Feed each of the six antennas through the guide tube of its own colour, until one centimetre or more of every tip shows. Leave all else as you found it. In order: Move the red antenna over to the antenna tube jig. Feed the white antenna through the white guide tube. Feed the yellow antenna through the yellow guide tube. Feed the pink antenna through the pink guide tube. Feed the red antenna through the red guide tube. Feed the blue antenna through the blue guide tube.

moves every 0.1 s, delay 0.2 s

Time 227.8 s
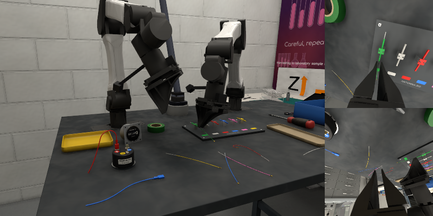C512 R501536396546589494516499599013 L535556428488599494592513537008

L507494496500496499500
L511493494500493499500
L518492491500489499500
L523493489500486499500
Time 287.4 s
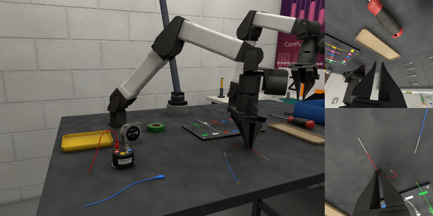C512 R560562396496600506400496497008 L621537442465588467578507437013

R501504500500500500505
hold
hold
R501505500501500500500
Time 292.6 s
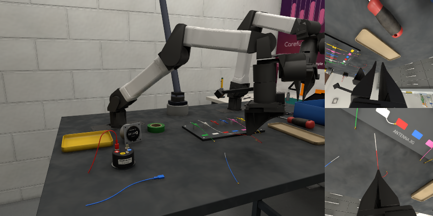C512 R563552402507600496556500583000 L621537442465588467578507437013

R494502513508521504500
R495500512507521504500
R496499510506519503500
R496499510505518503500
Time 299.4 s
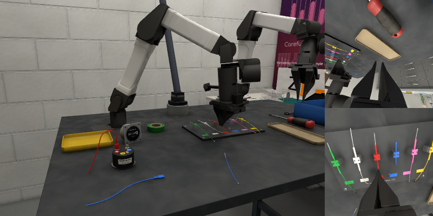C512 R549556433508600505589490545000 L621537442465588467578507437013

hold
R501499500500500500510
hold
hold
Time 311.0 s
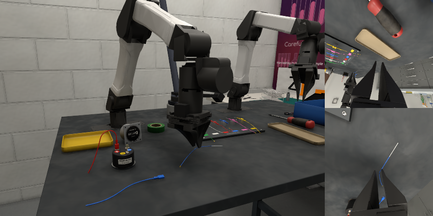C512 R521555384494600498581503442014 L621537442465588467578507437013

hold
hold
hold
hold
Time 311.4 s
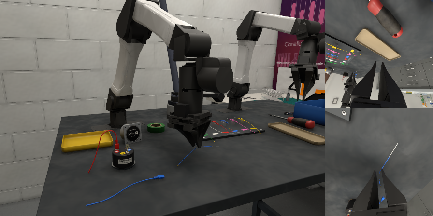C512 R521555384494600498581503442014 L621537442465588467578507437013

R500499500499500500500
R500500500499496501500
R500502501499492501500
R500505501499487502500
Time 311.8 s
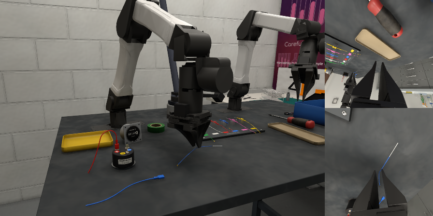C512 R521555385494600497581503442014 L621537442465588467578507437013

R500507501499483503500
R500507501499480503500
R500507501499479503500
R501507501499480503500
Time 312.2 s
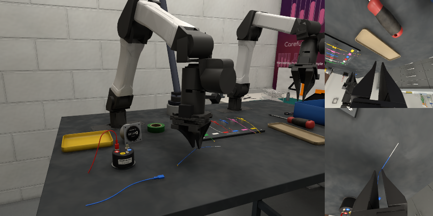C512 R521557385492600495590505457014 L621537442465588467578507437013

R501507501498482503500
R503506499498486502500
R504505497499491501500
R505504495
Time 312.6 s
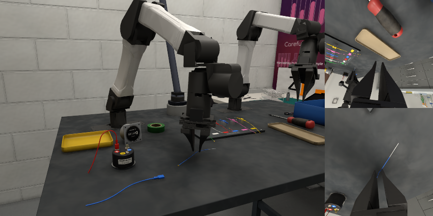C512 R521559385490599491598508481014 L621537442465588467578507437013

R506504493
R507504493
R507504493
R507503493
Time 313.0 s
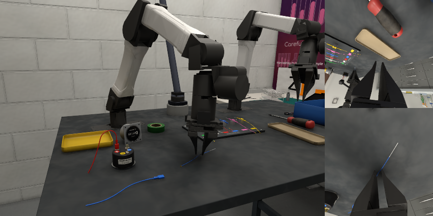C512 R523561384490599490599508486014 L621537442465588467578507437013

R507502493
R508499492
R509496490
R507492492498504497500
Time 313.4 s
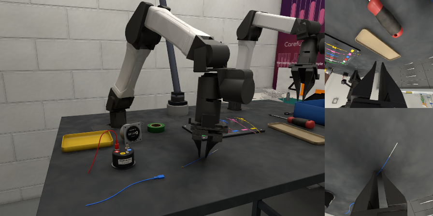C512 R525562382489599492599510486014 L621537442465588467578507437013

R502489497500508497500
R498488502502513497500
R495489504503516496500
R495491505503515496500
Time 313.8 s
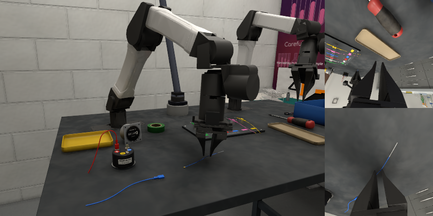C512 R526559380491599492598507480014 L621537442465588467578507437013

R496493505502512497500
R498496503501507498500
R499498501501504499500
hold
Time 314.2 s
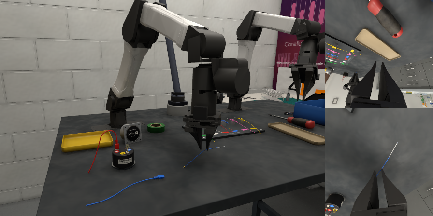C512 R525555382495600496593503463014 L621537442465588467578507437013

hold
hold
hold
R500505501
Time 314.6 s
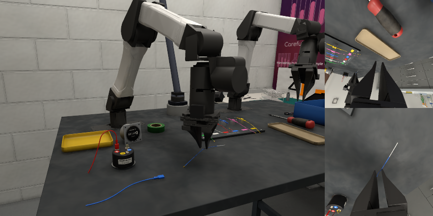C512 R525555382495600496592503461014 L621537442465588467578507437013

R500510501501500499503
R500515500502500499503
R500518500
R500516500
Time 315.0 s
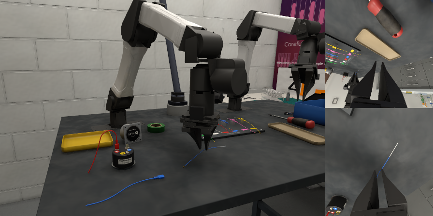C512 R525557382495600497592503461017 L621537442465588467578507437013

R500511500
R501506500
hold
R500504499500500500483
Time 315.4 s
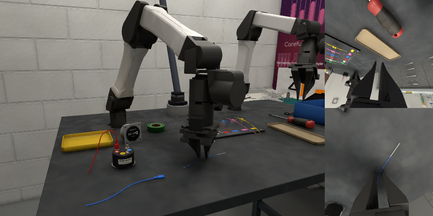C512 R525562382496600498592503461017 L621537442465588467578507437013

hold
hold
hold
hold
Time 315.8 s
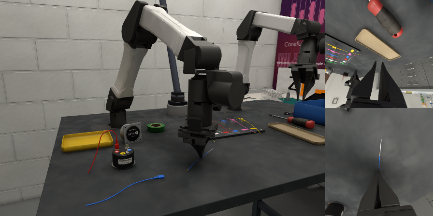C512 R524562383495600499592504462000 L621537442465588467578507437013

hold
hold
hold
hold
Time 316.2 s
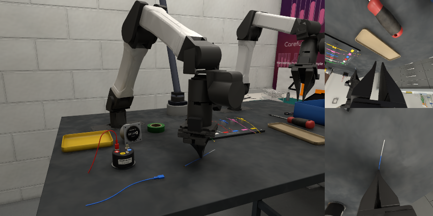C512 R524562383495600499592504462000 L621537442465588467578507437013

hold
hold
hold
hold
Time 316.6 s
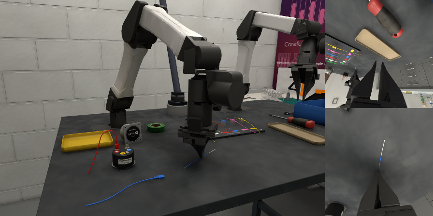C512 R524562383495600499592504462000 L621537442465588467578507437013

hold
R504499498499500499500
R505493499499499499500
R508484501500497499500
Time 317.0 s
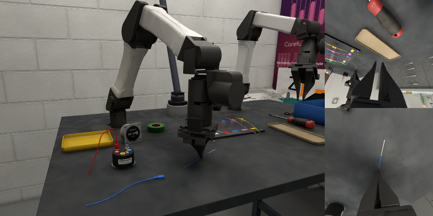C512 R524562383495600499592504462000 L621537442465588467578507437013

R509477504500494500500
R513477508500490500500
R517482511500487500500
R522489514500484500500
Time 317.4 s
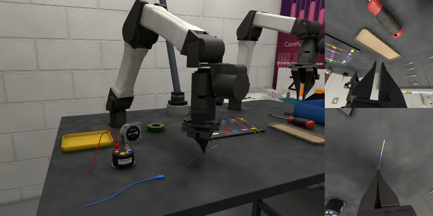C512 R527556383495600498594504467000 L621537442465588467578507437013

R524495515501481500500
R526498517501480500500
R526499517500480500500
R526499517500480500500
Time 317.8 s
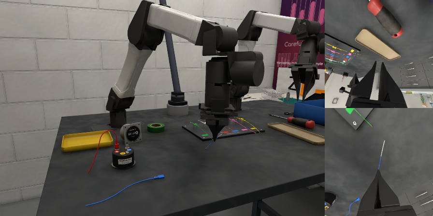C512 R535552388496600498599504488000 L621537442465588467578507437013

R526500518501480500500
R525500520501480499500
R524501522501480498500
R524501523502481497500
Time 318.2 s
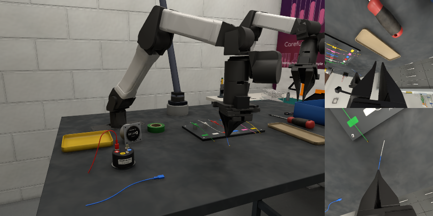C512 R545552395497600498599503514000 L621537442465588467578507437013

R525502525503481496500
R525502526504481496500
R524502526504480496500
R523501525503480497500
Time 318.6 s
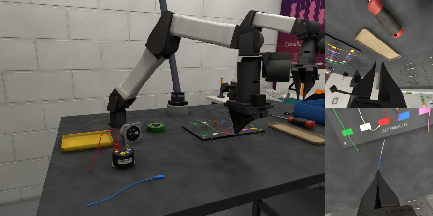C512 R554552403502600500593498538000 L621537442465588467578507437013

R522501524503481497500
R520502523503484498500
R516503521502487499500
R509505518501491500500
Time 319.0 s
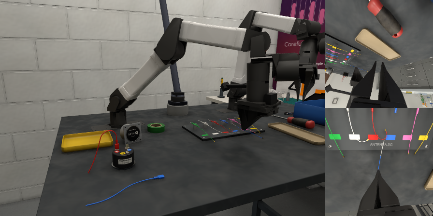C512 R563552412505600505580493559000 L621537442465588467578507437013

R503505514500495500500
R499507511499498502500
R499504507499499501500
hold
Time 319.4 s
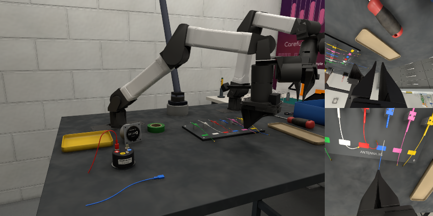C512 R565554419504600507574493567000 L621537442465588467578507437013

hold
hold
hold
hold
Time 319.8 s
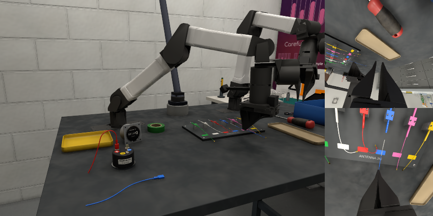C512 R565555420503600506573493568000 L621537442465588467578507437013

hold
hold
hold
hold
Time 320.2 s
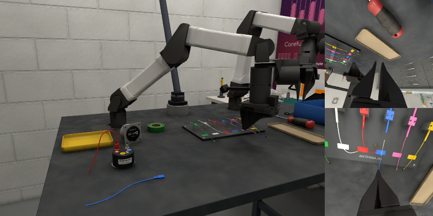C512 R565555420503600506573493568000 L621537442465588467578507437013

hold
hold
hold
R500500502
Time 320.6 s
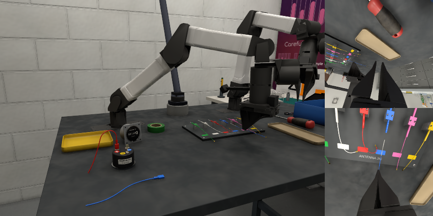C512 R565555420503600506573493568000 L621537442465588467578507437013

R499501505
R498503505
R499502505
hold
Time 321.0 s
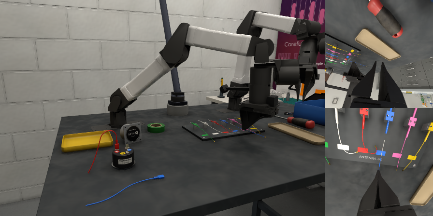C512 R565555421504600506573493568000 L621537442465588467578507437013

R500500502
hold
hold
hold
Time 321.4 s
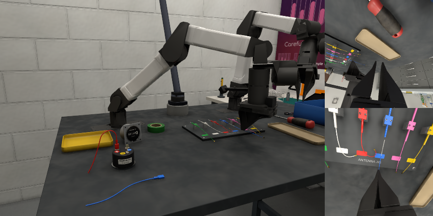C512 R565556422503600506573493568000 L621537442465588467578507437013

R499499503
R497499506
hold
R499500502
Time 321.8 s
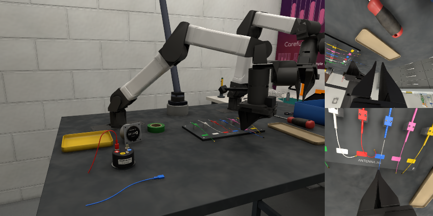C512 R564556423503600506573493568000 L621537442465588467578507437013

hold
hold
R498499503
R497498507
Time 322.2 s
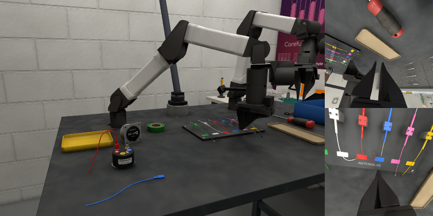C512 R564556424503600506573493568000 L621537442465588467578507437013

R495498511
R493499515
R492499517
R493499517
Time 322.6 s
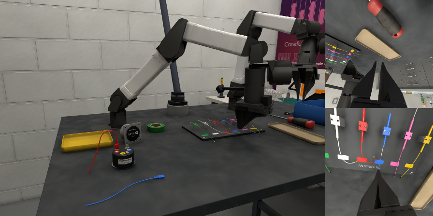C512 R563556427504600506573493568000 L621537442465588467578507437013

R493499518
R493499518
R494500515
R496500511
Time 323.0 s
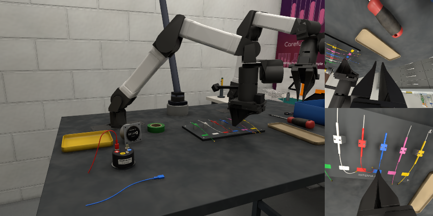C512 R560556434504600506573493568000 L621537442465588467578507437013

R497500506
hold
hold
hold
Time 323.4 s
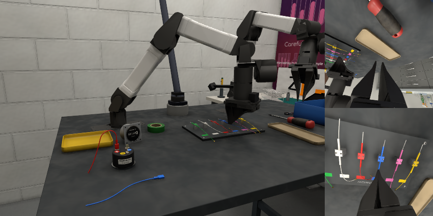C512 R558555437504600506573493568000 L621537442465588467578507437013

hold
R500499500
R500499500499500500510
R500500500499500500509
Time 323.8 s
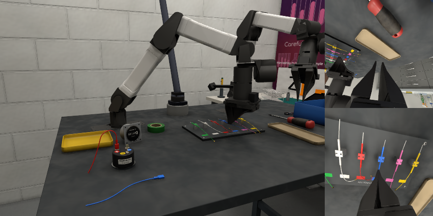C512 R558556438503600506573493568000 L621537442465588467578507437013

hold
hold
hold
hold
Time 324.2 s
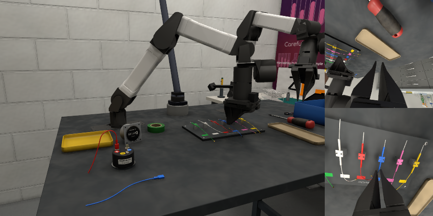C512 R558556438503600505573494568008 L621537442465588467578507437013

hold
hold
hold
hold
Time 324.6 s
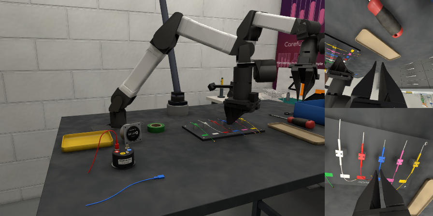C512 R558556438503600505573494568008 L621537442465588467578507437013

hold
hold
hold
hold
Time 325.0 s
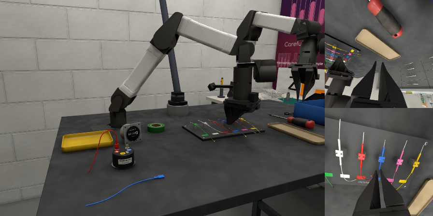C512 R558556438503600505573494568008 L621537442465588467578507437013

hold
hold
hold
R501498500500501500505
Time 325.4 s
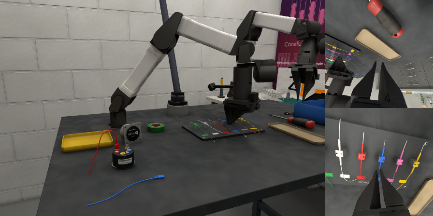C512 R558556438503600505573494568008 L621537442465588467578507437013

R501496499
R500492499500501500503
R497487500500503500500
R493480501499506501508
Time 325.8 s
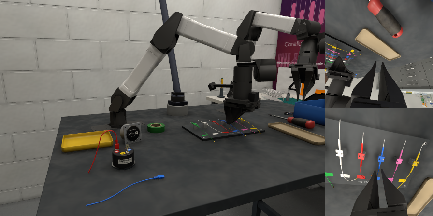C512 R558555437503600505573494568016 L621537442465588467578507437013

R489473503498510502500
R485469504497513502508
R481467506497516503500
R480467508497517503506
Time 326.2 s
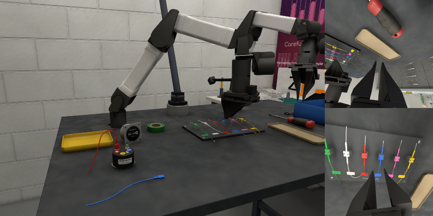C512 R556547438502600504579496561032 L621537442465588467578507437013

R480470508498516504500
R482474507498514503500
R487481506498510502500
R491486504499507502500
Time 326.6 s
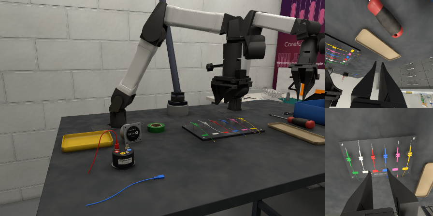C512 R548535441498600500590501543038 L621537442465588467578507437013

hold
R498496500500502500503
R499498500
R499499500499500500500
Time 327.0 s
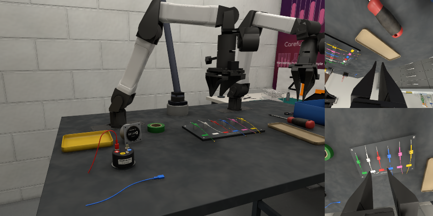C512 R546531442496600500593504536040 L621537442465588467578507437013

hold
hold
hold
hold
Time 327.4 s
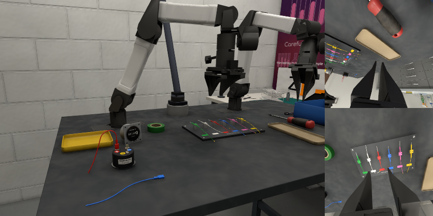C512 R545531442497600499593504536041 L621537442465588467578507437013

hold
hold
hold
hold
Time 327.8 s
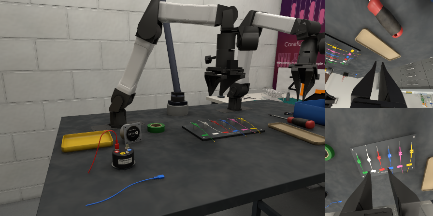C512 R545531442497600499593503536041 L621537442465588467578507437013

hold
hold
hold
hold
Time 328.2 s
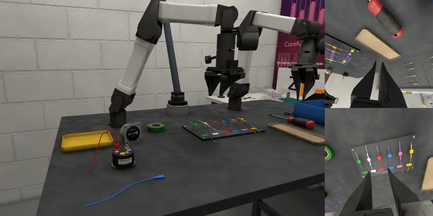C512 R545531442497600499593503536041 L621537442465588467578507437013

hold
hold
hold
hold
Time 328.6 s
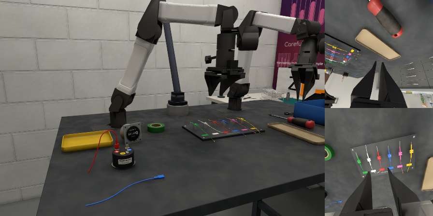C512 R545531442497600499593503536041 L621537442465588467578507437013

done
